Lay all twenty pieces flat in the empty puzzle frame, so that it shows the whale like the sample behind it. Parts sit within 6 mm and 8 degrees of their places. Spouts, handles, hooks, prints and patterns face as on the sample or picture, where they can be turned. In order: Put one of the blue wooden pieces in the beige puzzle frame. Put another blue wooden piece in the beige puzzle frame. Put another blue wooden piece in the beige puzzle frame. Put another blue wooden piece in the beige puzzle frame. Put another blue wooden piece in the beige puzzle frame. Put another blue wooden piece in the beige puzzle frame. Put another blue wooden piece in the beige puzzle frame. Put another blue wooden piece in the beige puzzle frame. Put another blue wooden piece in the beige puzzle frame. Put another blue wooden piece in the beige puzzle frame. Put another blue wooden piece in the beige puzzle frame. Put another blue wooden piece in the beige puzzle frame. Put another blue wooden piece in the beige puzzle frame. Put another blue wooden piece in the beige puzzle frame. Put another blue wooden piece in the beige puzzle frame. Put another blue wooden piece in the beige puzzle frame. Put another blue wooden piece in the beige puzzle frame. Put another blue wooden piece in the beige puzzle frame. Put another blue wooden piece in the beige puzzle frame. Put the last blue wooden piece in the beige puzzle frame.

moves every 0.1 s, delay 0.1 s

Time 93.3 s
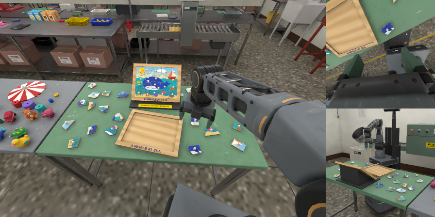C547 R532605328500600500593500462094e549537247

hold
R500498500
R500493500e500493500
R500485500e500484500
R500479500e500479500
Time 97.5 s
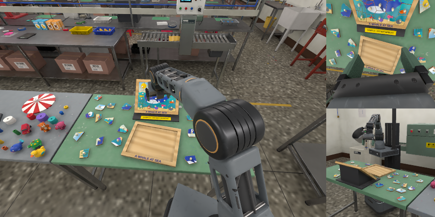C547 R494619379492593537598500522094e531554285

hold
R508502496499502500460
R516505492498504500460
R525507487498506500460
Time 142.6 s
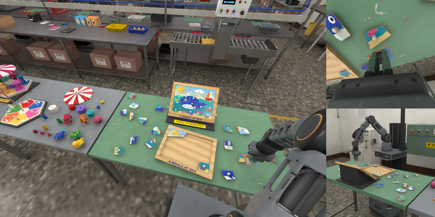C547 R616676320500600499591500460011e585557281

R452500529501470500500
R452500529501470501500
R453500528500470501500
R453501528500471501500
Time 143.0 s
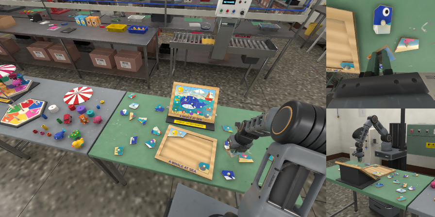C547 R595675333500600500600500504011e575557287

R452502528500471500500
R454503528500470500500
R462508523500470501500
R473512517500471501500
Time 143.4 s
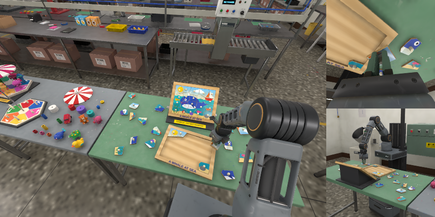C547 R575677345501600500588500548011e564559293

R485511509501477501500
R493508504501485500500
R498504501500492500500
R500502501
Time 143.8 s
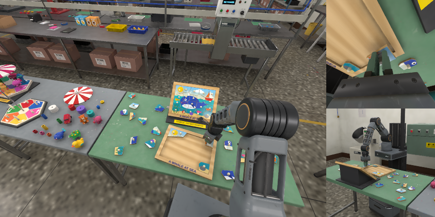C547 R569681348500600500570500572011e560563298

hold
hold
R501506500500502500500
R501511500500504501500
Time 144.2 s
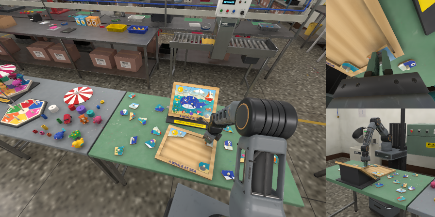C547 R569681348500600500569500572011e560563298

R501511500
R501508500
R500506500
R500505500
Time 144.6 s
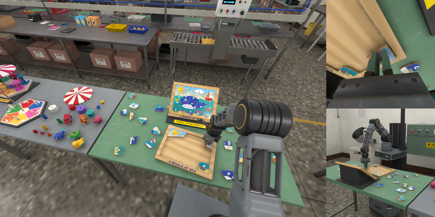C547 R569686348499600500571501570011e561566300

R501505501
R503505501
R503505501
R502504501
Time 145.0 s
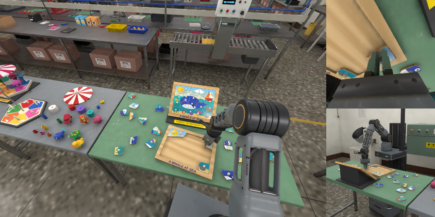C547 R570689349499600500571501570011e562568302

hold
R501502501500500500500
hold
hold
R500502501500500500511
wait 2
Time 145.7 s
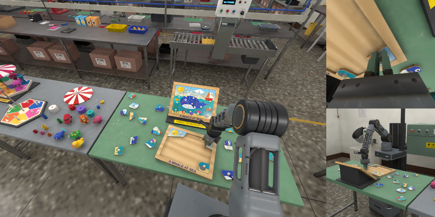C547 R570689349499600499572501570011e562568302

hold
hold
hold
hold
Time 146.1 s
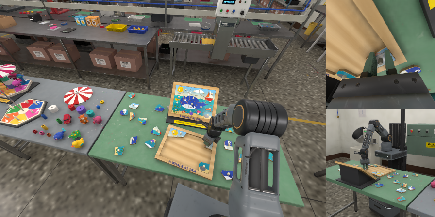C547 R570689349499600499572501570022e562569302

hold
R500493500
R501485499500500500512
R506478498
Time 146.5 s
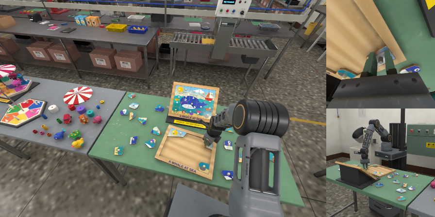C547 R570687349499600499572501570022e562568302

R513476497500501500500
R527477495500502500500
R540482491500502500500
R548490489500502500500
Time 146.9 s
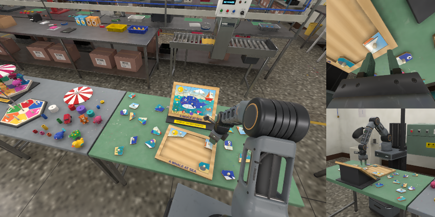C547 R579677347499600500573501569034e564562296

R552497489500502500500
R553500489500502500500
R553500489500502499500
R553500489500502499500
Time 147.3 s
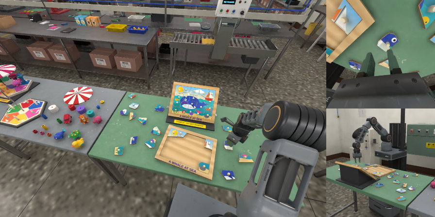C547 R601676342499600500575501566034e575562292

R553500489500502499500
R553500488500502500500
R553500488500502500500
R553500489500502499500
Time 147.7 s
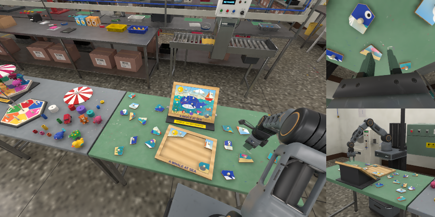C547 R625676337499600500577501564034e587565289

R553500489500502499500
R553501489500502499500
R551503489500502499500
R542507491500502500500
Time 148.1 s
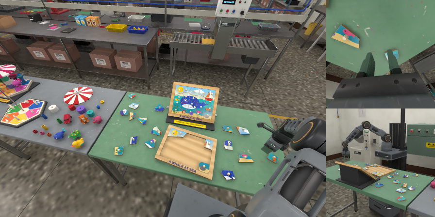C547 R648676332500600500579500562034e598573286

R531510493500502500500
R519510496500502499500
R508507499
R502504500
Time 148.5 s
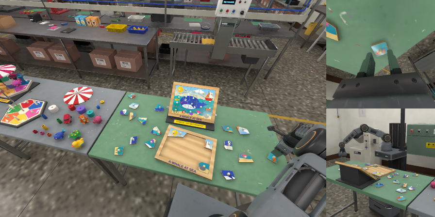C547 R660680330500600500580500560034e605581285

hold
hold
hold
R499505499
R499512498
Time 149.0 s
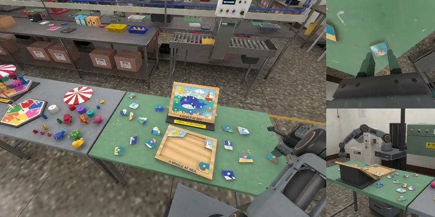C547 R660681330500600500580500560034e606582285

R499516497
R499516497
R499515498
R500513499500501500486
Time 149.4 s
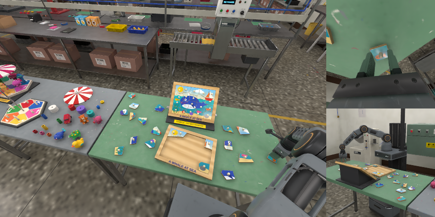C547 R659687328500600500580500560034e607585286

R500509500
R500505500500500500500
hold
hold
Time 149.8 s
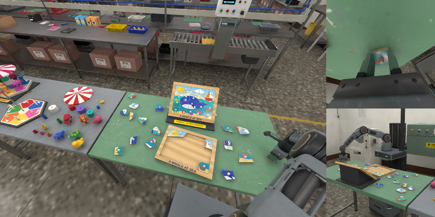C547 R659691328500600500581500559034e608588287

hold
hold
R500500500500500500468
hold
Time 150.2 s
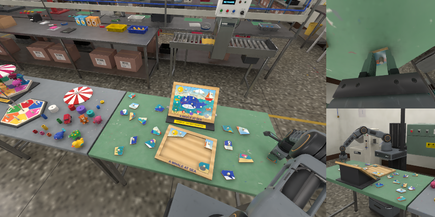C547 R659691328500600500581500559023e608588287

hold
hold
hold
hold
R500494500
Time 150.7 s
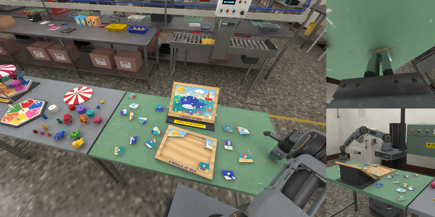C547 R659691328500600500581500559011e608588287

R499486500
R496479500500504500500
R490476500500508500500
R477475500500511500500
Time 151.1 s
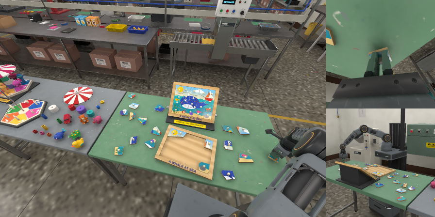C547 R658684328500600500583500556011e606584286

R464476499500514500500
R455484499500516500500
R450493498500516501500
R448498498500515501500
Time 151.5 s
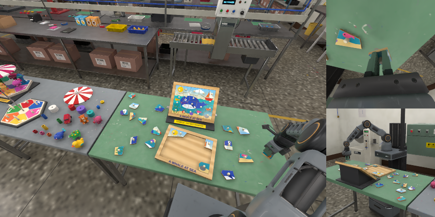C547 R639676328501600500594499534011e595567284

R448500499499516501500
R448500499499516501500
R448500499500515500500
R448500499500515500500
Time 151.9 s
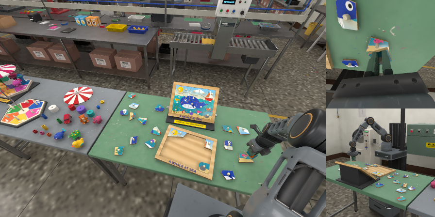C547 R619676327500600500599500514011e587561284

R448500499500516501500
R449500499500516501500
R449500498500516500500
R448501499500516500500
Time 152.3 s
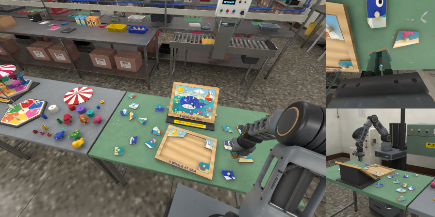C547 R596676327500600500599500490011e576555285

R448501499500515501500
R449502499500515501500
R451504499500516501500
R459508500500516500500
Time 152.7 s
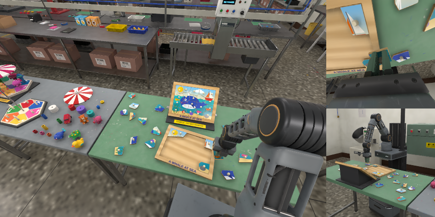C547 R574676326500600500594500467011e564552286

R470511500500515500500
R483511500500512501500
R493508500500508501500
R498504501501504500500
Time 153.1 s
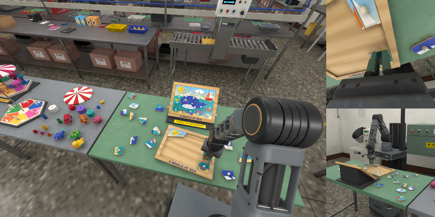C547 R563681326500600499586500449011e558554289

hold
hold
hold
R501506500498500500500
R501512500497500500500
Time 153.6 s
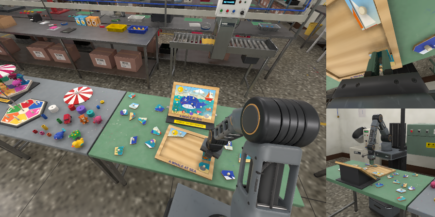C547 R562681326500600500585500447011e557554289

R501511500
R500508500
R500506500
R500506500
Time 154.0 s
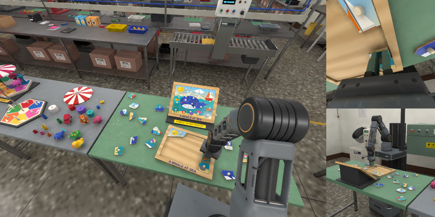C547 R563686326500600498585499447011e558558293

R501505499
R501504498
R501504498
R500504498
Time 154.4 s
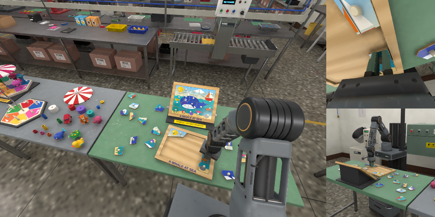C547 R563688325500600498585499447011e558559295

R500503499
hold
hold
R500501500500501500511
hold
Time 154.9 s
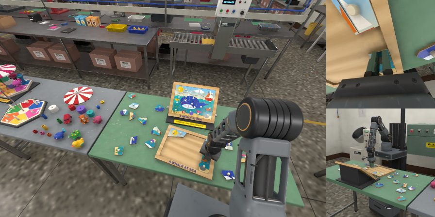C547 R563689325500600498585499447011e558560295

hold
hold
R500501500
hold
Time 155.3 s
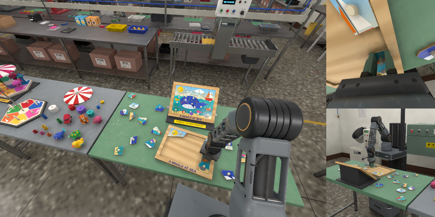C547 R563689325500600498584499446022e559560295

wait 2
R500493500
R501485500500500500512
R506478500
R514476500
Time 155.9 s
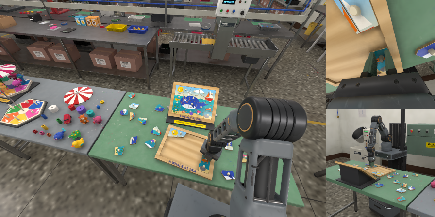C547 R563686325500600498584499446022e558558293

R528478501
R542482502
R551490503
R554497504
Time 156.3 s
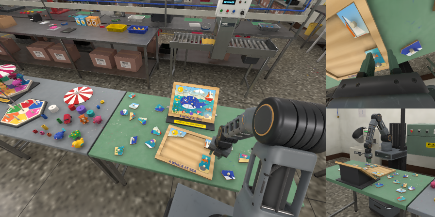C547 R575676326500600498584499446034e563553286

R556500504501500500500
R556500503
R556501503
R554503504
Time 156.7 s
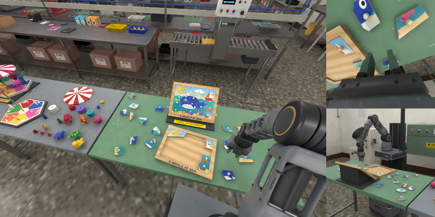C547 R598675327499600499584500446034e575556285

R545507503
R533510502501499499500
R520510501
R509508501
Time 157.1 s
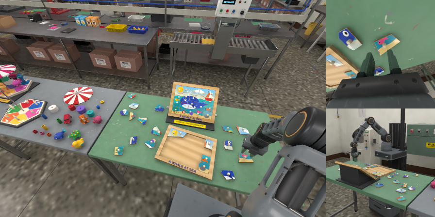C547 R618678328499600500585500447034e586562286

R503505501
hold
R500500500
hold
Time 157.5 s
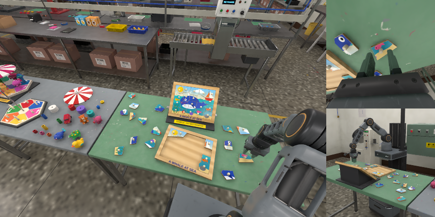C547 R620680329500600500585500447034e588564287

R500501500
R500506500
R499511500
R499515500
R500516500
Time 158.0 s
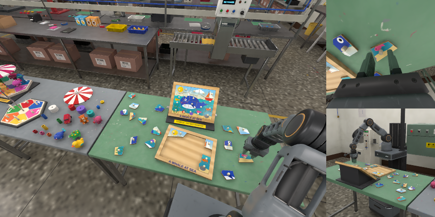C547 R620683329500600500585500447034e588565288

R500514500
R500512500500501500486
R500508500
R500505500500500500500
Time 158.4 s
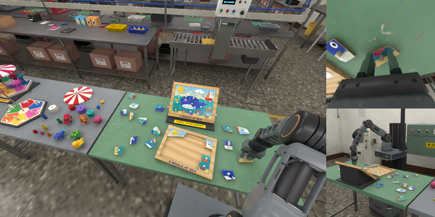C547 R620689329500600500584500446034e590569290

R500502500
hold
hold
R500500500500500500475
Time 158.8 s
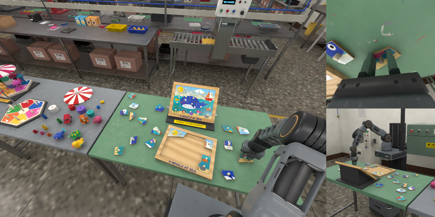C547 R620690329500600500584500446026e590570291

hold
hold
hold
hold
R500494500
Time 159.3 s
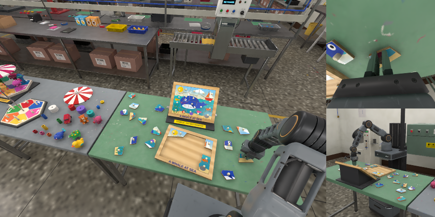C547 R620690329500600500584500446011e590570291

R499487500
R495479499500501500500
R489475498500503500500
R476474498500505500500
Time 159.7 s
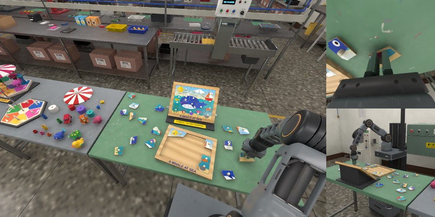C547 R619685328500600500584500446011e588566289

R462477496500505500500
R452486495500506500500
R448494495500506501500
R447499495500506501500
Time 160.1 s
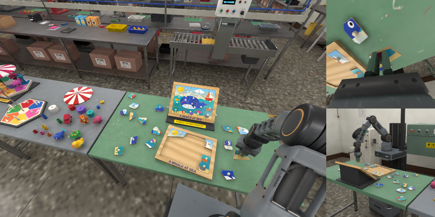C547 R605676327501600500579500439011e578557285

R446500494499506500500
R445500494499506500500
R446500495500506501500
R446501495500506501500
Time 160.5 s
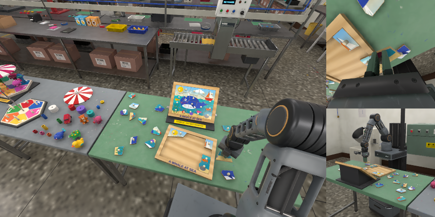C547 R581675324501600500574499432011e566552284

R446501495500506501500
R446502495500506501500
R447504494500506501500
R456508496500506500500
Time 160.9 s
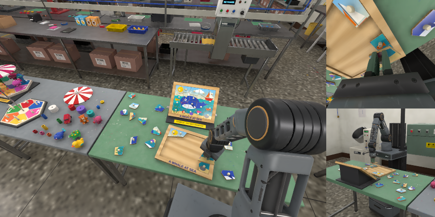C547 R558676322500600500567500426011e554550284

R468511497500506500500
R482511499500505501500
R492509500500503501500
R498505500
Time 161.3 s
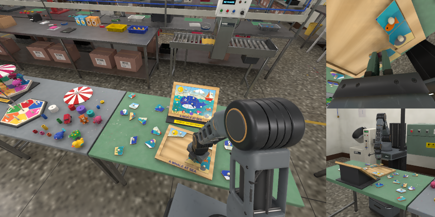C547 R543680320500600500560500420011e546552287

hold
hold
R500506500
R500511500501500500500
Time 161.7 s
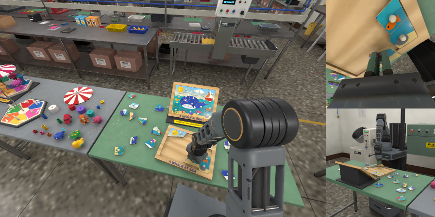C547 R543681321500600500560500420011e546553288

R500511500
R500507500
R500506500
R500506500
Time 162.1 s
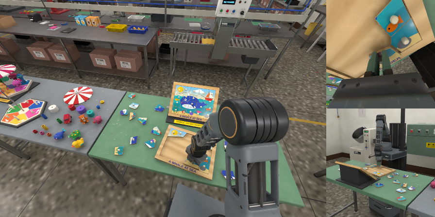C547 R543685320500600500560500420011e545555291

R500505499
R501505498
R501504498
R500504499
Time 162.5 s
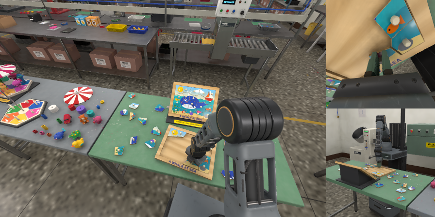C547 R543688320500600501560500420011e545557293

hold
hold
R500501500500500500511
hold
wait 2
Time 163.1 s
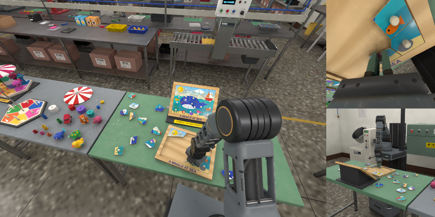C547 R543688320500600501560500420012e545558293

hold
hold
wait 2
R500493500
R499485500500500500512
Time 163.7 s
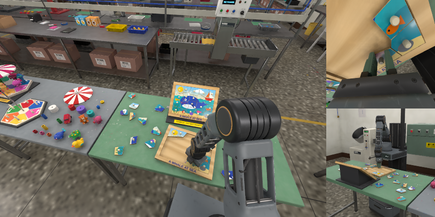C547 R543689320500600501560500420022e545558293

R494478500500499500500
R486476502500497500500
R471479505499494500500
R457483508499493500500
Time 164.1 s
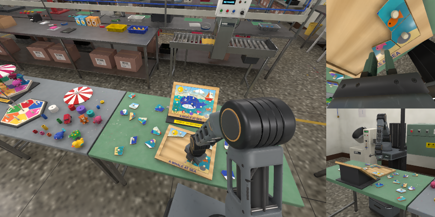C547 R540680320500600501561501421023e544552287

R449491509500493500500
R446497510500493500500
R444500510500492500500
R444500510500492501500
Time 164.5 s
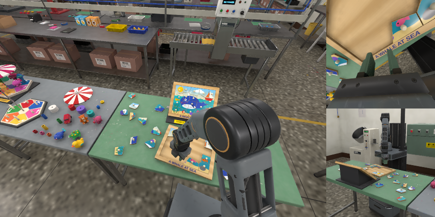C547 R519676324501600500569500428034e534552284

R444500510500493501500
R445501510500493501500
R444501510500493500500
R444500511500493500500
